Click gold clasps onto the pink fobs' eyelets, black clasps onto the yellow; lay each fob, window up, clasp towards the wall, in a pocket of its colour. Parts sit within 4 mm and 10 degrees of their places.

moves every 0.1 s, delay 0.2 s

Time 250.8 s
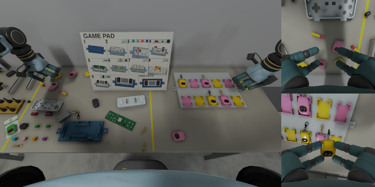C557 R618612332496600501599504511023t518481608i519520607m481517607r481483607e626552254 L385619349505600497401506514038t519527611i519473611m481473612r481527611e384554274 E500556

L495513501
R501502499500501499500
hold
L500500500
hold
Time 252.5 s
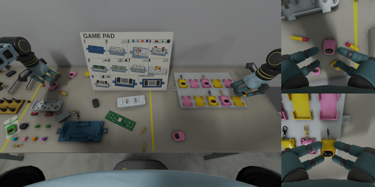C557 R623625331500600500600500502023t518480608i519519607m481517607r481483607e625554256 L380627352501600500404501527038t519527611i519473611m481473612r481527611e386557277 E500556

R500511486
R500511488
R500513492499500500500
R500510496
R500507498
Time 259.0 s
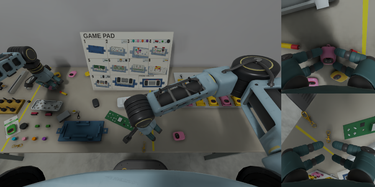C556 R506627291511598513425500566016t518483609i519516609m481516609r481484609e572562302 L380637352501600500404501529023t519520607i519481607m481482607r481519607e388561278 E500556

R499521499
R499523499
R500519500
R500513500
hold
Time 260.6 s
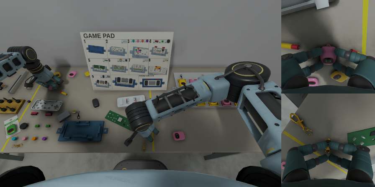C556 R505637291511599513423500564000t518493608i519508608m481507609r481493609e571566302 L380637352501600500404501529023t519520607i519481607m481482607r481519607e388561279 E500556

Rt500501498i500498498m500497497r500503497
R501502499500500499500
Ri500497499
Rt500502500i500497499m500497498r500503498
hold
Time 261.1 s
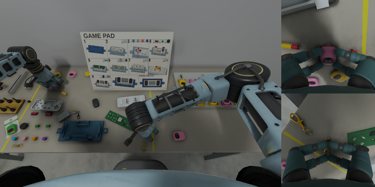C556 R505637291511599513423500564000t518493608i519507608m481506608r481494608e571566302 L380637352501600500404501529023t519520607i519481607m481482607r481519607e388561278 E500556

hold
R501497500 L500503498t500490493
R501492500 L500502498
R501479501500500501500 L500500498e500497501
R501465502501499502500t500501499i500498499m500497499r500503499 L500497498
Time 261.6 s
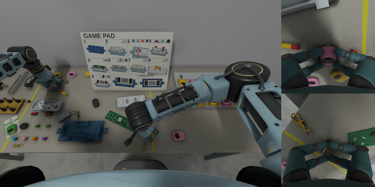C556 R505636291511599513423500564000t519493609i519507608m481506608r481494608e571566302 L380637352501600500404501529023t519520607i519481607m481482607r481519607e388561278 E500556

R505453509501499508500m500498499r500502499 L500488498
R509449517503498514500e542473492 L502477498500499500500
R514455526504497522500 L508462496500495499500
R517465533505496528500m500497498r500503498 L516451493499489498500
R519478538506496531500 L531447486496476495500
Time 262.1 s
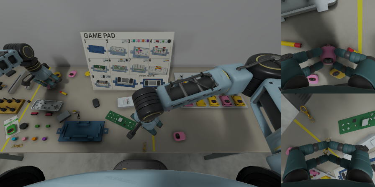C557 R507620294500599515422491562000t519493609i519507609m481506609r481494609e580559301 L380632351501600499404501528023t519520607i519481607m481482607r481518607e388559277 E500556

R519489541507495533500i500497498 L546450480493463492500
R520497541508495533500 L558462475490453491500
R519500540508496532500 L564475472488448490500e493494490
R518501535508497528500 L567487471485446491500e496496494
R515500529507498523500 L568495470482445491500e497498495
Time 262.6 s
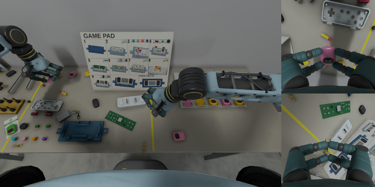C557 R513613311455587521432452555000t519493609i519507608m481506609r481494609e609559283 L396613344511599495402510483023t519520607i519481607m481482607r481518607e383553271 E500556

R510500519505499515500t500502499 L569498470480445492500
R506500510503500508500 L569500469478446493500
Rt500501499i500498499 L569500469476447494500
L569500469474447495500
L569500470472448496500
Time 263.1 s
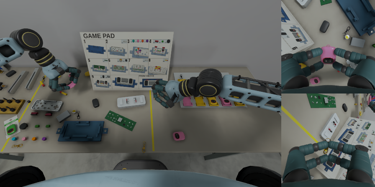C557 R517612321434571525446432549000t519493609i519507608m481506609r481494609e618561269 L428611331531594485453502412023t519520607i519481607m481482607r481518607e381553268 E500556

L569500470471449497500e505501509
L569500470469451498500
L569500470467452498500
L570501470465453499500
R499500500 L570501470464455500500
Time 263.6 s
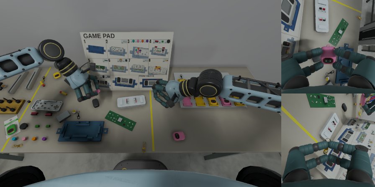C557 R517613321434571525446432549000t519493608i519507608m481506609r481494609e618561269 L455611319547586478517467407023t519520607i519481607m481482607r481518607e382554271 E500556

R494500501 L570500472465459501500e517504523
R487501503 L569500474468465501500
R478501505 L563500481477475501500m500513492
R472501506e481505525 L554500487486485500500
R471500504e481504524 L541500493493493500500
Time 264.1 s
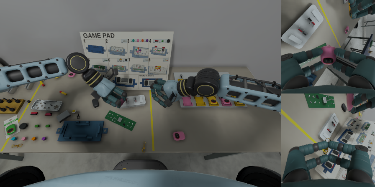C556 R514612322434571525446432549000t519493608i519507608m481506609r481494609e617562271 L484611308561574471561433458023t519520607i519481607m481482607r481518607e388555280 E500556

R475499500 L529499496497497499500
R483498496 L517500497
R490497494
R496498494
R498499496 L501499499
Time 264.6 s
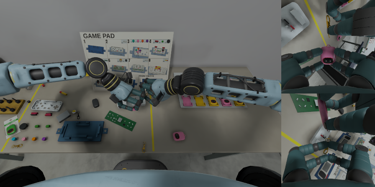C557 R504613323434571525446432549000t519493608i519507608m481506609r481494609e610564280 L499611305564571469564429470023t519520607i519481607m481482607r481518607e397556288 E500556

R499500498500500501500
hold
R500499499
hold
L500500499
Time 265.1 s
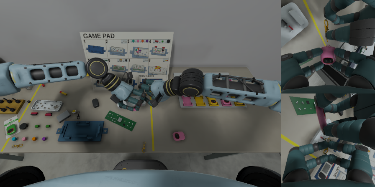C557 R503613322433570525446431549000t519493608i519507608m481506609r481494609e610564280 L499611305564571470564429470023t519520607i519481607m481482607r481518607e397556288 E500556

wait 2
R501500499502502499500
R502499498504504497500
R502498496507508496500
R502497495509510495500
R500497494508509497500
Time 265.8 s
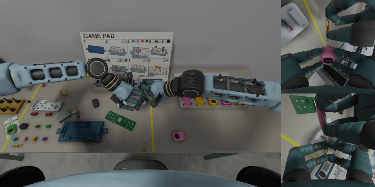C557 R504613322436571529446431549000t519493608i519507608m481506609r481494609e610564279 L499611305564571470564429470023t519520607i519481607m481482607r481518607e397556288 E500556

R499497493
R498498494
R498499494501501500500
hold
hold
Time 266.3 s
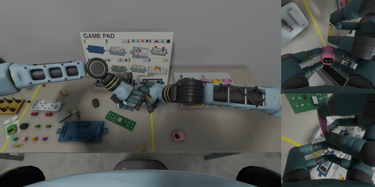C557 R504612320441570541448429548000t519493608i519507609m481506609r481494609e610567279 L499611305564571469564429470023t519520607i519481607m481482607r481518607e397556288 E500556

R499499497
hold
hold
Rt500502499
Ri500496497m500496497r500504497
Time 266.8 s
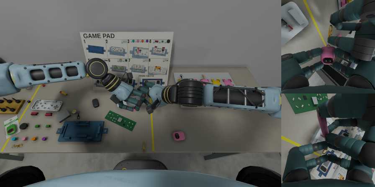C557 R504612320441570541449429548000t519493609i519507609m481506609r481494609e610567279 L499611305564571470564429470023t519520607i519481607m481482607r481518607e397556288 E500556

Rt500504497i500494495m500493495r500507495
R499499498501500499500t500505497i500493495m500492495r500508495
R499499497502502499500
R498498496503503498500m500493495r500507495 Lt500490492i500516489m500513493
R497498493
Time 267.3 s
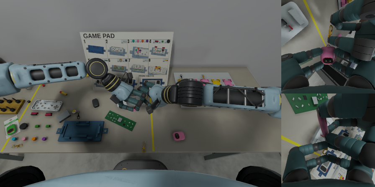C557 R504612320442570542448429547000t519493609i519507609m481506609r481495609e610567279 L499611305564571470564429470023t519520607i519481607m481482607r481518607e397556288 E500556

R496498492502501499500
R496499492
R497499493
hold
R497499494
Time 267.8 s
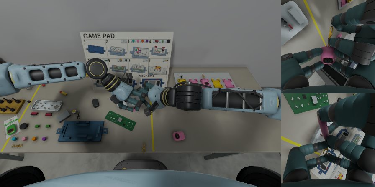C557 R503611319444570546449428547000t519493609i519507609m481506609r481495609e609568280 L499611305564571470564429470023t519520607i519481608m481482608r481518607e397556288 E500556

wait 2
R498499496
R498499497
R500499500
R501499502500500500500t500505496i500492494
R501499502t500501497i500496496m500497496r500503496
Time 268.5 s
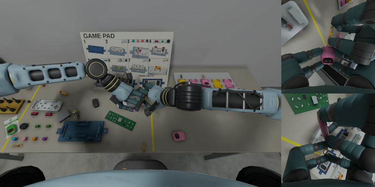C557 R503611319444570545449428547000t519494609i519507609m481506609r481495609e609568280 L499611305564571470564429470023t518520607i519481608m481482608r481518607e397556288 E500556

Rt500495499i500504499m500505499r500495499
Rt500491500i500509500m500510500r500490500
Rt500490501i500511501m500510501r500490501
Rt500494501i500510501
Ri500507501
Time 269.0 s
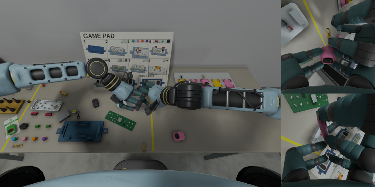C557 R504611319444570545449428547007t519487608i519511608m481511608r481489608e609568280 L499611305564571470564429470023t518520607i519481608m481482608r481518607e397556288 E500556

hold
R500500500
R501500502
R503499505 L499500497
R506499509i500499500 L497500495
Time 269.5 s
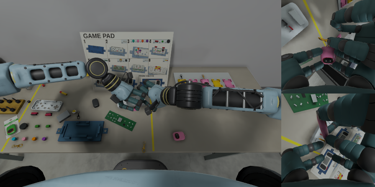C557 R504611320444570545449428547020t519483609i519520609m481517609r481484609e609568280 L499611305564571470564429470023t518520607i519481608m481482608r481518607e397556288 E500556

R509499511i500497500 L494499493
R517499509 L485499493
R525499505t500494500i500504500m500506500r500493500 L477499494502502500500
R528498502501499499500t500489502i500509502m500511502r500489502 L475500495508508498500
R528497499502497497500i500509502e517485480 L479500495515516496500
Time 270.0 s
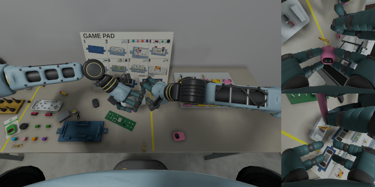C557 R508611323444570545449428547018t519483609i519518609m481517609r481484609e611567278 L496611303564571470564429470023t518520607i519481608m481482608r481518607e395556286 E500556

R529497496505490490500t500494502r500494502 L489499494524526494500
R530498494508482483500m500503501 L499499493531535492500
R535498491511472475500 L506499492536541492500
R539498489513465470500 L509499492537545491500e508499509
R542498488513459468500 L509499492537546491500e510498510
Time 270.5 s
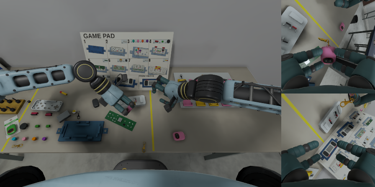C556 R521610323448574543434433534037t519473611i519527611m481527611r481473611e618560269 L490611301560575472542440432023t518520607i519481608m481482608r481518607e390557281 E500556

R543499487512456468500 L509499491536548491500e510499510
R544499487510454469500 L509499491535548492500e510499510
R544499487508453470500 L509499491534549492500e511501510
R544499488506452471500 L509499492533550493500e512500511
R544499488504451473500 L509499491532551493500e513500511
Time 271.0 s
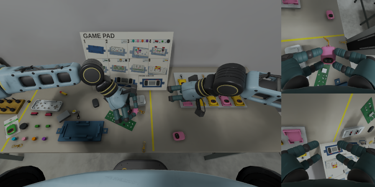C556 R539610318462588530408470473038t519473611i519527611m481527611r481473611e623554260 L494611298551582475476487404023t518520607i519481608m481482608r481518607e394556285 E500556

R544499487503450475500 L509499491531551494500e515498512
R545499487501449476500 L509499491530552494500i500516487r500487491e516498512
R544499487499448478500 L509499492528553495500e517497513
R544500488496448479500 L509499492527553496500e518497513
R541500489494451482500 L509499492526554496500e516497512
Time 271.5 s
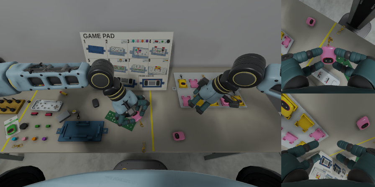C556 R561610312483598513453504412038t519473611i519527611m481527611r481473611e626551253 L498611295541589480414531459023t518520607i519481608m481482608r481518607e401556291 E500556

R537500490494457485500 L508499491525554496500e517496511
R526499492495468490500 L508499491524555497500e518495511
R516499494496480493500e500499500 L508500491523556498500e520495512
L509500491521556498500e523493512
L509500492520557499500
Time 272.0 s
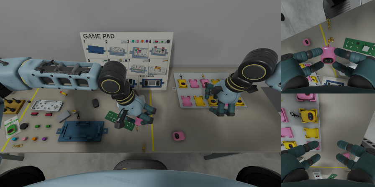C557 R574611308498600501507501400038t519473611i519527611m481527611r481473611e626551250 L501612292532593484414536537023t518520607i519481608m481482608r481518607e406555295 E500556

L509499492519557499500
L508499491518558500500
L508499491517558500500
L508499491516558501500
L509499491514558502500e526491508
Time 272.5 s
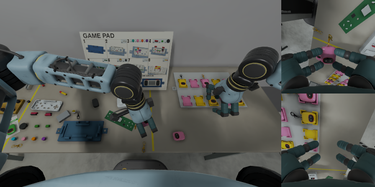C557 R576610308500600500512500401038t519473611i519527611m481527611r481473611e626551251 L505611289522597489476516596023t518520607i519481608m481482608r481518607e416552300 E500556

L509499491513559502500e526491507
L509500491511559503500e527491506
L508500491510560503500e528493504
Re500502500 L508500492509560504500e527493504
L508499492508559504500
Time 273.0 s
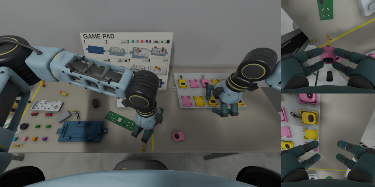C556 R575610308500600500511500401038t519473611i519527611m481527611r481473611e626551251 L509611285510599494565498576023t518520607i519481608m481482608r481518607e429548303 E500556

L508501492506555505500
L507505492505549504500
L504508494503535503500
L502510496502521502500
L500509498501510501500
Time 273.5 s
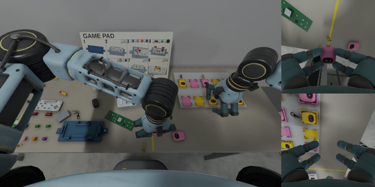C556 R575610308500600500511500401038t519473611i519527611m481527611r481473611e626551251 L512612282501600499599499513023t518520607i519481608m481482608r481518607e438547304 E500556

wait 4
L499500499
hold
L498500499
R498499499
hold
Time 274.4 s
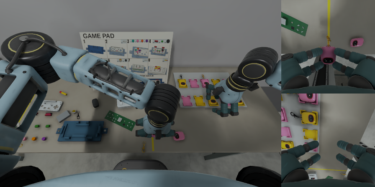C556 R575610308500600500511500401038t519473611i519527611m481527611r481473611e626551251 L513615282500600500600500500023t518520607i519481608m481482608r481518607e441548304 E500556

L499500499
hold
hold
B499497500
B496488500
B492476500
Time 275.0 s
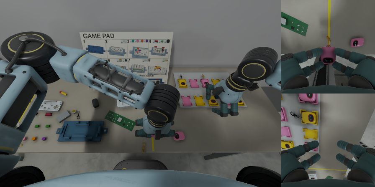C557 R575610308500600500511500401038t519473611i519527611m481527611r481473611e626551251 L513615282500600500600500500023t518520607i519481608m481482608r481518607e441548304 E500556

R503500498 B489464500
B486455500
B484450500
B483447500
Lm500513491r500487492 B483448501
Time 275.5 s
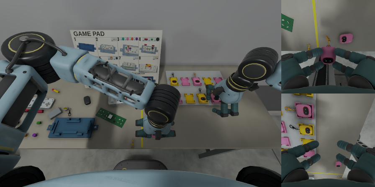C557 R576610307500600500511500401038t519473611i519527611m481527611r481473611e627551250 L513615282500600500600500500023t518520607i519481608m481482608r481518607e441548304 E500556

B484453501
B487461500
B491470500
B494482500
hold
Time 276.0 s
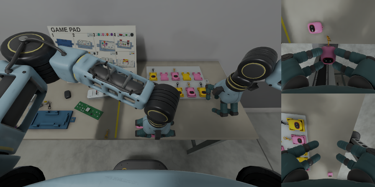C556 R575610308500600500511500401038t519473611i519527611m481527611r481473611e625551252 L512615282500600500600500500023t518520607i519481608m481482608r481518607e439548305 E500556

hold
hold
hold
hold
hold
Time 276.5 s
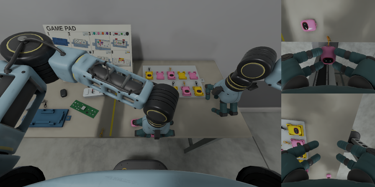C557 R575610308500600500511500401038t519473611i519527611m481527611r481473611e627551251 L513615282500600500600500500023t518520607i519481608m481482608r481518607e441548304 E500556

hold
hold
L499500501500496500500
L500500502500490500500
L500499507500477500500
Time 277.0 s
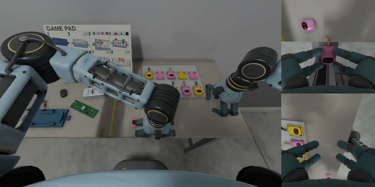C556 R575610308500600500511500401038t519473611i519527611m481527611r481473611e626551251 L513615282500600500600500500023t518520607i519481608m481482608r481518607e441548304 E500556

L499499512500463500500
L499499517501451500500
L499500520501444500500
L500500520501441500500e497501500
L500500521501439500500e497499500
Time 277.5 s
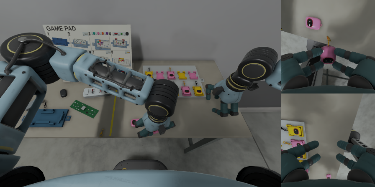C556 R575610308500600500511500401038t519473611i519527611m481527611r481473611e626551251 L513615287500600500589500545023t518520607i519481608m481482608r481518607e439549304 E500556

L500499521501439500500e497499500
L499499521501438500500e497500500
L499499521501438499500e496502500
L499500521501438499500e497502500
L500500521500439499500e498501500
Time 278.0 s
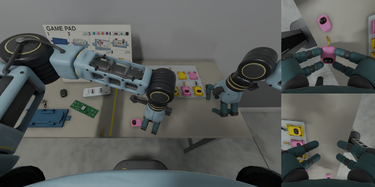C557 R575610308500600500511500401038t519473611i519527611m481527611r481473611e626551251 L513615295499600500529500596023t518520607i519481608m481482608r481518607e438549304 E500556

L500500521500439500500e502501500
L500499521500439500500e501500500
L500499520501438500500e502500500
L500499521501438500500e501500500
L499500520501438500500e501500500
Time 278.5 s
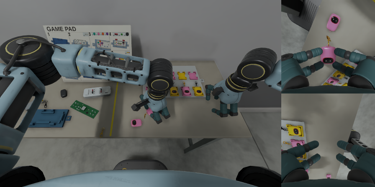C557 R575610308500600500511500401038t519473611i519527611m481527611r481473611e626551251 L513616306500600500434500576023t518520607i519481608m481482608r481518607e438550304 E500556

L499500521501439500500e501501500
L499500521501439499500e502500500
L500499521501439499500
L500499521500438499500
L500499521500438500500
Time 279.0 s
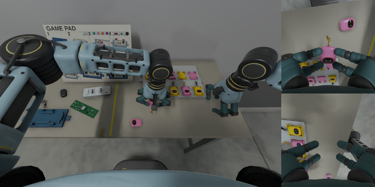C557 R575610308500600500511500401038t519473611i519527611m481527611r481473611e626551251 L513615314499600500400499503023t518520607i519481608m481482608r481518607e438549304 E500556

L499499520500438500500e505500500
L499499520501439500500e505498500
L499499521501439500500e506499500
L500500521501438500500e508500500
L500500521501438500500
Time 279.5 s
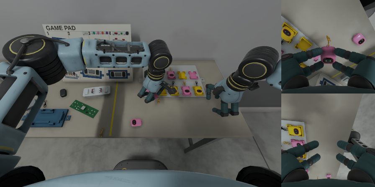C557 R575610308500600500511500401038t519473611i519527611m481527611r481473611e626551251 L514615323499600499437499422023t518520607i519481608m481482608r481518607e440549304 E500556

L500499521501438499500
L499499521501439499500
L499499521501439500500e509502500
L499500521501439500500e511501500
L500500520501438500500t500490493i500516486r500488493e513500500
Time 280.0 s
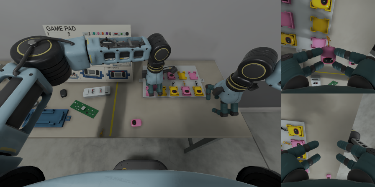C557 R575610308500600500511500401038t519473611i519527611m481527611r481473611e626551251 L514615333500600499523499403023t518520607i519481608m481482608r481518607e443551304 E500556

L500499520501439500500e513500499
L500499519501441500500e513500499
L499499518501446500500e513501499
L499499514501458500500e511501499
L499499509501471500500
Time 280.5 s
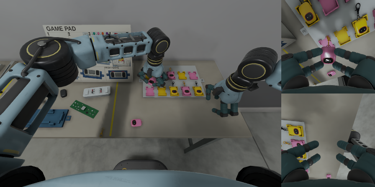C557 R575610307500600500511500401038t519473611i519527611m481527611r481473611e626551251 L514616343500600500594500466023t518520607i519481608m481482608r481518607e449551304 E500556

L499499504
hold
hold
L499499499500499499500
hold
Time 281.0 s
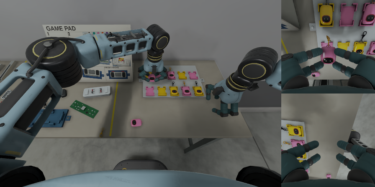C557 R575610307500600500511500401038t519473611i519527611m481527611r481473611e626551251 L514615346500600500600500498023t518520607i519481608m481482608r481518607e451551304 E500556

hold
L499500499500500500500
hold
hold
hold
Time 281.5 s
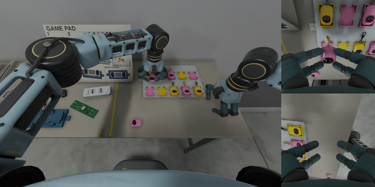C557 R575610307500600500511500401038t519473611i519527611m481527611r481473611e626551251 L514615346500600500600500499023t518520607i519481608m481482608r481518607e451551304 E500556

L498502498
L498506497
L496515496
L495523495500499500500
L495527495
L496525494
